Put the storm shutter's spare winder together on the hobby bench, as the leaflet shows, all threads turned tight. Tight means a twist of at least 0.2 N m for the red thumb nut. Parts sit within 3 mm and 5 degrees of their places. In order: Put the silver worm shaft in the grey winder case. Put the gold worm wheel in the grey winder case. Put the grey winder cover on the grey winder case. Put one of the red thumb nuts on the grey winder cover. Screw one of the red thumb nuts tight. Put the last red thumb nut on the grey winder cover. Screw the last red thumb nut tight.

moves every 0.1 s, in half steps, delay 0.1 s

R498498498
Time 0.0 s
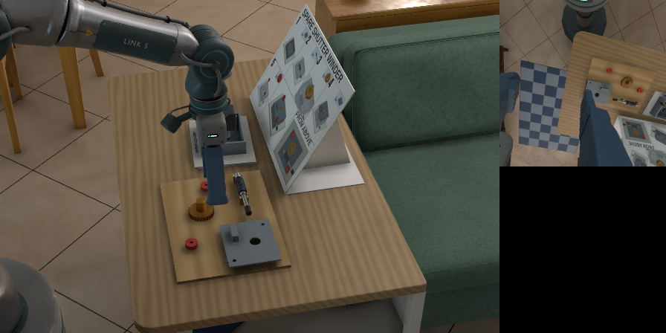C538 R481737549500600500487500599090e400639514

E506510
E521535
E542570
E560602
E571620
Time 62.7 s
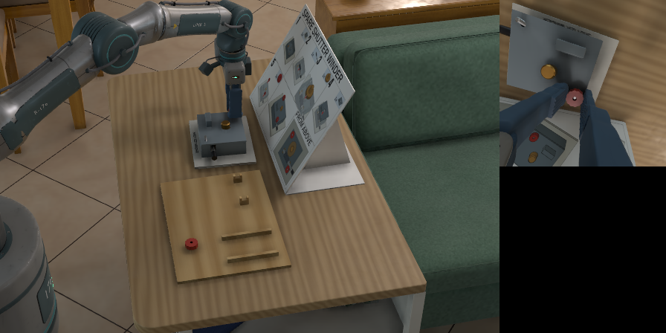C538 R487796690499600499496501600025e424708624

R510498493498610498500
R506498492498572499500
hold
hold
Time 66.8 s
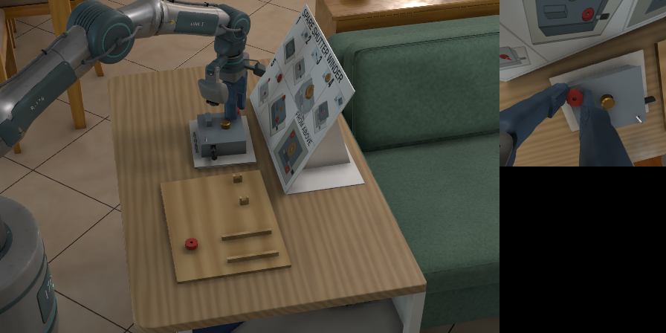C538 R486796684500600499447499415025e423700621

R491496508501618499500
R495496511501618498500
R498496510501618498500
R500496510500616498500
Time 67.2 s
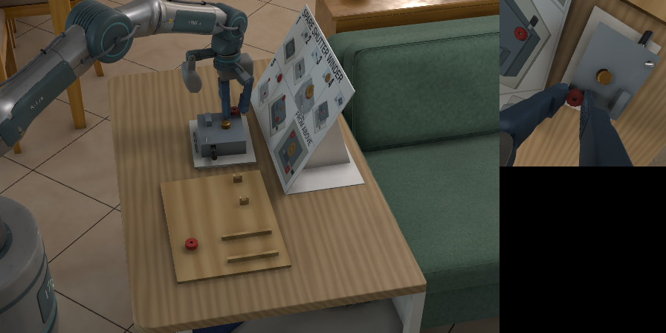C538 R484796686500600498402499481025e422701622

R502496510500616498500
R506496509499618496500
R508498508500618496500
R509498506499616496500
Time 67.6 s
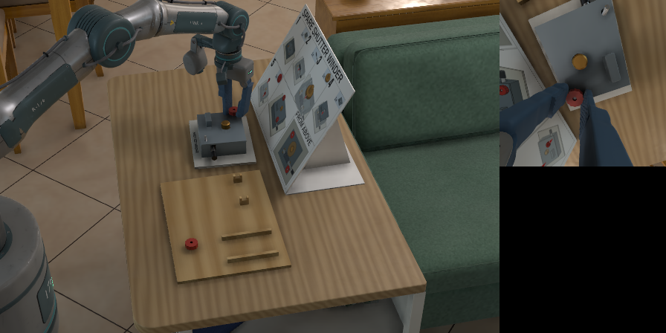C538 R485796689499600499425500566025e423705623

R511498502500616497500
R512498500499618497500
R513498498499618497500
R513498494498616498500
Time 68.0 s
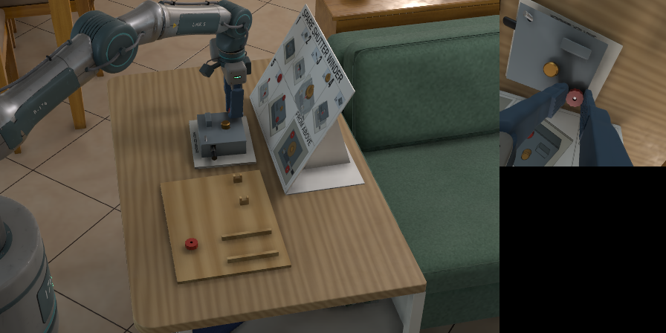C538 R487796690499600500497500600025e424708623

R511498491498610498500
R506498492498572499500
R502498495497530499500
hold
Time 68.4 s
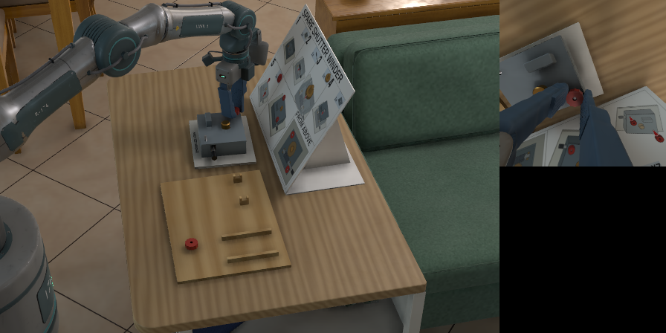C538 R489796690499600500556500583025e425710623

R499496496
hold
R499496496499498498510
R499496496499498498508
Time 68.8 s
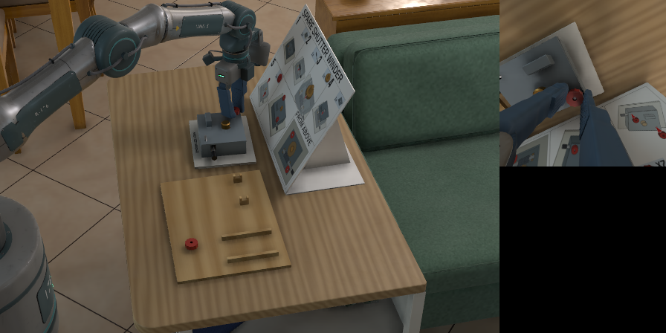C538 R489796690499600500556501583025e425710623

hold
R497498495498500501500
hold
R497498499
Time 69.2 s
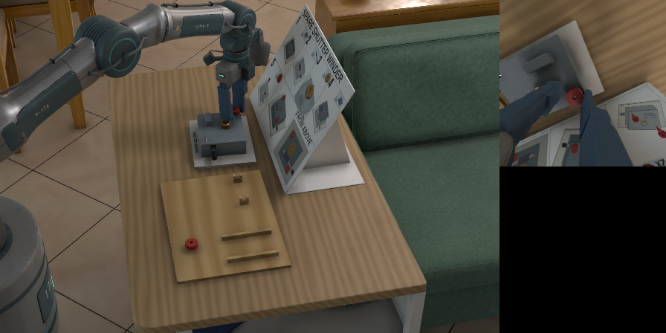C538 R490796690500600499556501583036e425710623

R496498501500476500500
R489498502500432500500
R485496502500396500500
R482494499503384501500
